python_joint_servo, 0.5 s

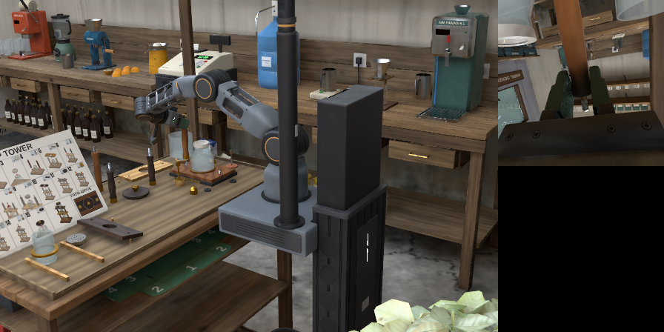R joints -1 54 62 -60 86 118, 627 -148 209, -14 -86 -48, 99 -16 0, 24. Torso joints 537. Base. Camera -904 1451 833, 57 -75 -34, -80 -60 -4
arm.servo_j([-0.023, 0.942, 1.085, -1.040, 1.498, 2.059])
arm.gripper.move(0.024)
torso.move(0.537)
base.move(0.000, 0.000, 0.000)

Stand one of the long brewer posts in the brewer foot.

arm.servo_j([-0.027, 0.973, 1.063, -1.068, 1.506, 2.068])
arm.gripper.move(0.000)
